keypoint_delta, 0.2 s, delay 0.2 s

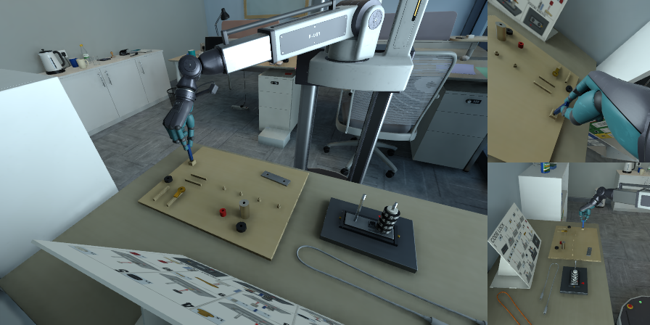R -198 358 600, 7 100 -4, -47 0 -88, 0, tips 16 41 122, 16 61 122, 6 35 83, -8 29 72, -16 30 62. Base. Camera 443, -3 59 81, 100 6 0

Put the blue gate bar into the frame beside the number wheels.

R554460466502500499502500500t501512494i501489497m501499495r500498494l500501496 B500500500
